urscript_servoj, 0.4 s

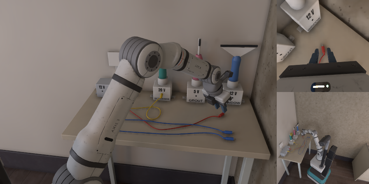R joints 16 34 89 -5 31 9, 716 -203 48, 42 -17 -89, -37 -93 0, 28. Torso joints 332. Base. Camera -194 -415 648, 70 51 -49, 56 -83 -6
servoj([0.2849, 0.5871, 1.5507, -0.0881, 0.5375, 0.1608])
rq_move(189)
set_torso([0.332])
set_base([0.000, 0.000, 0.0000])

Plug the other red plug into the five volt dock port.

servoj([0.2907, 0.5921, 1.5551, -0.0562, 0.5247, 0.0966])
